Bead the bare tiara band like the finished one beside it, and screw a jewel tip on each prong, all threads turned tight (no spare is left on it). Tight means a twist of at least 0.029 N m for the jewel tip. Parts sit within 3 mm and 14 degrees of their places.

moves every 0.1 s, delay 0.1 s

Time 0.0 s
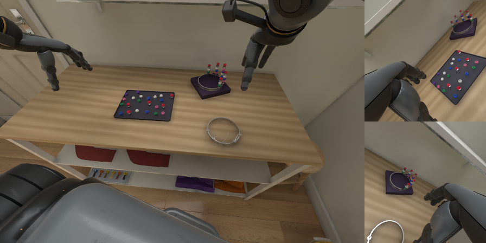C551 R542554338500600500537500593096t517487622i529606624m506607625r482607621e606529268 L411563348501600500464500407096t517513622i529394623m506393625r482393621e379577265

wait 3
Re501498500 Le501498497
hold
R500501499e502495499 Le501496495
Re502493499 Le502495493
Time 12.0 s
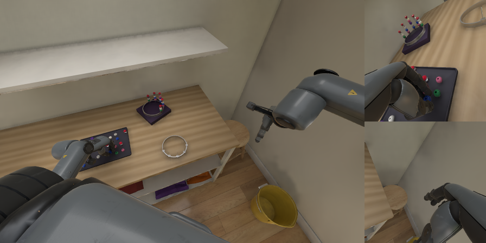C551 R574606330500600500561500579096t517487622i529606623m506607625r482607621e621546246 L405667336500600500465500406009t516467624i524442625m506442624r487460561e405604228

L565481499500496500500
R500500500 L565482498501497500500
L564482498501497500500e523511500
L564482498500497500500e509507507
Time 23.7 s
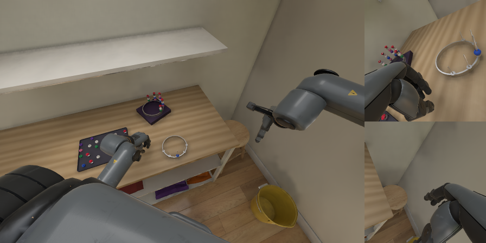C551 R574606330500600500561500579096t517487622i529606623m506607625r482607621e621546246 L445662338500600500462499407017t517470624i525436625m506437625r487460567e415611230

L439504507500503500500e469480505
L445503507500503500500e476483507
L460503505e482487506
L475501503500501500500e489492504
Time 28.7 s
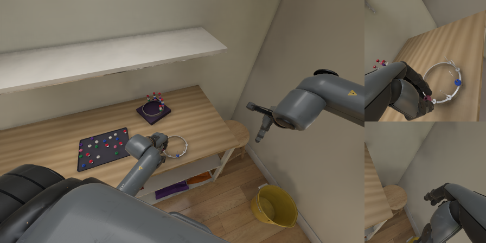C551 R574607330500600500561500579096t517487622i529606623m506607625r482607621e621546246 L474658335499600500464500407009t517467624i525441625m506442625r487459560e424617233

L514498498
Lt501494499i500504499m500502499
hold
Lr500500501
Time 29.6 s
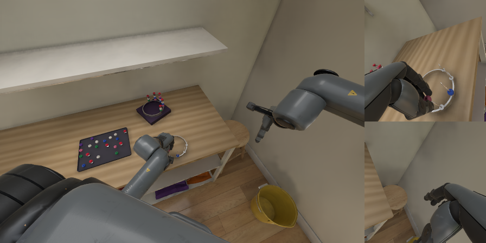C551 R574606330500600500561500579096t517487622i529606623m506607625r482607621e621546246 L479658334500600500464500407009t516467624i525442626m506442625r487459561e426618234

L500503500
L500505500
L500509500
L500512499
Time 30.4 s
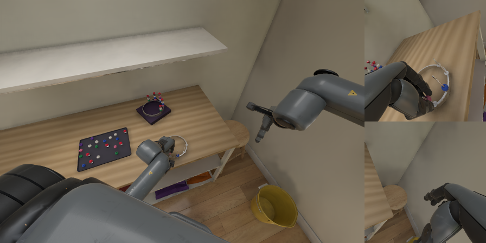C551 R574606330500600500561500579096t517487622i529606623m506607625r482607621e621546246 L479667334500600500464500407009t516467624i524442626m506442625r487459561e427618233

L500510499e492499504
L499504500
L500501500
hold
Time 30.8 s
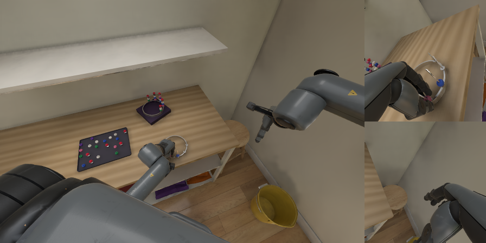C551 R574606330500600500561500579096t517487622i529606623m506607625r482607621e621546246 L479671334500600500464500407009t516467624i524442626m506442625r487459561e425618234

hold
L500499500t501497499i500502499m500501500
Lt500499500i500501500m500501500
Lt500501500i500499500m500499500
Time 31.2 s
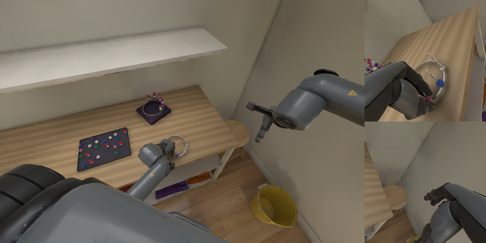C551 R574606330500600500561500579096t517487622i529606623m506607625r482607621e621546246 L479671334500600500464500407009t516467624i525441626m506442625r487459561e425618234

Lt500502500i500498500m500498500
L500494500t500502500i500497500m500497500
L500486500t500503500i500497500m500497500
L499475500t500505500i501492500m500494500r500501502
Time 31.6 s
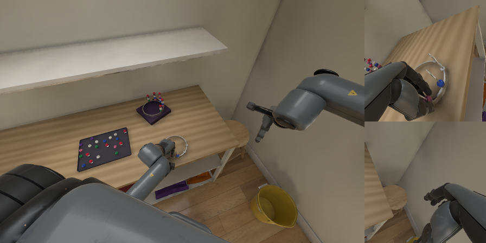C551 R574606330500600500561500579096t517487622i529606623m506607625r482607621e621546246 L479670334500600500464500407013t516469624i525439626m506440625r487459561e425618234

L497467500t500503499i501494499r500501504
L485472501500502500500i500496499r500501505
L470483502500504500500
L455497503500506500500i500501500r500500502
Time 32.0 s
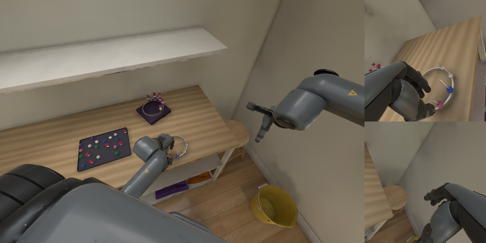C551 R574606330500600500561500579096t517487622i529606623m506607625r482607621e621546246 L476658334500600500463500407023t516473624i525433625m506434625r487460564e422617235

L444508504499508500500r500500501
L440512504499508500500
L439512504500508500500
L439511504500508500500
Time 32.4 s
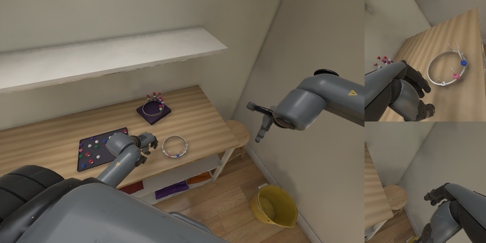C551 R574606330500600500561500579096t517487622i529606623m506607625r482607621e621546246 L454660335500600500453500412023t516473623i525434625m506434625r487460566e405607234

L439511504500508500500e466466505
L439513503500508500500
L441512503499507500500
L447510503499507500500e479472514
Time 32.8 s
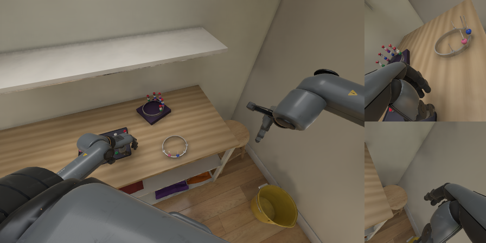C551 R574606330500600500561500579096t517487622i529606623m506607625r482607621e621546246 L427664337500600500442500418023t516473623i525434625m506434625r487460566e389591236

L455508503500506500500
L468506501500504501500
L482504500
L492502500500501500500
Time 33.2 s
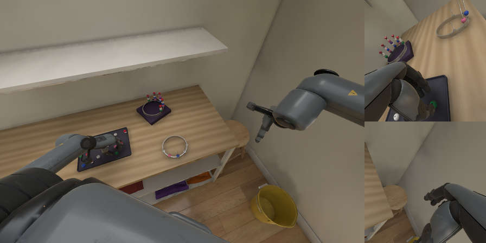C551 R574606330500600500561500579096t517487622i529606623m506607625r482607621e621546245 L407667339500600500435500424023t516473623i525434625m506434625r487460566e382582241

hold
hold
hold
Le504507497
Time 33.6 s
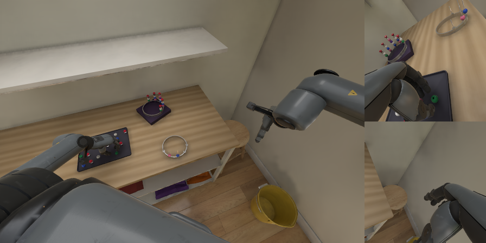C551 R574606330500600500561500579096t517487622i529606623m506607625r482607621e621546246 L405668339500600501435500424023t516473623i525434625m506434625r487460566e382582242

Le513521491
Le521531488
L501499501e525533490
Le527532493
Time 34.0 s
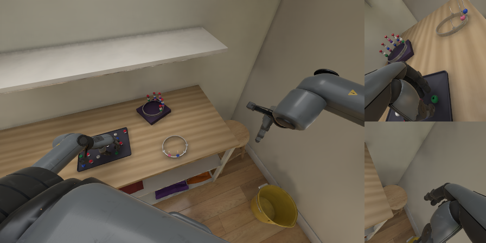C551 R574606330500600500561500579096t517487622i529606623m506607625r482607621e621546246 L405668339500600501434501424023t516473623i525434625m506434625r487460566e387590238

Le528531495
Le530530498
L501500501e531528501
Le531525504
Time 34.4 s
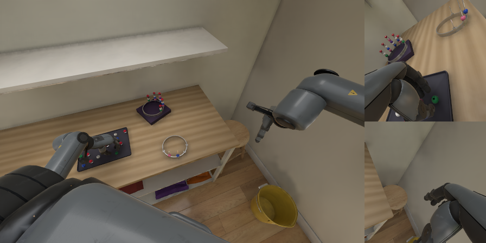C551 R574606330500600500561500579096t517487622i529606623m506607625r482607621e621546246 L405668339500600501435501424023t516473623i525434625m506434625r487460566e400603236

Le520516504
hold
hold
hold
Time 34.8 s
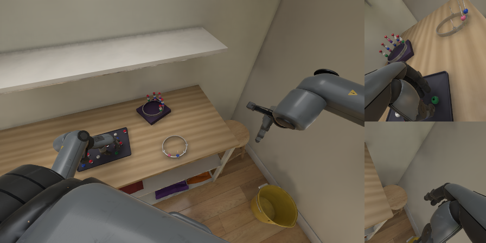C551 R574606330500600500561500579096t517487622i529606623m506607625r482607621e621546246 L405668339500600500435500424023t516473623i525434625m506434625r487460566e409610237

hold
L502502500
L504506500
L504512500
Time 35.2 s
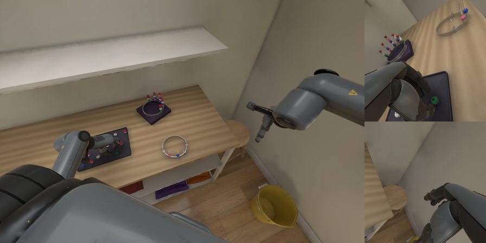C551 R574606330500600500561500579096t517487622i529606623m506607625r482607621e621546246 L406669339500600500435500424023t516473623i525434625m506434625r487460566e409610237

L504515500
L502513499
L501509499
hold
